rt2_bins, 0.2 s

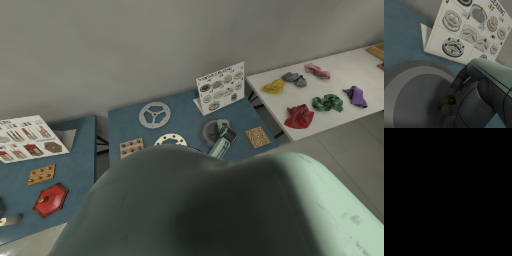R 371 -407 820, 5 -6 -100, 82 -57 7, 5, tips 22 38 128, 25 70 131, 8 54 76, -13 52 68. Base. Camera 86 -30 1678, 41 -22 -89, -47 -88 0

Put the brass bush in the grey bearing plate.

0 128 128 124 128 128 128 255 128 128 128 128 128 128 128 128 128 128 128 128 128 128 128
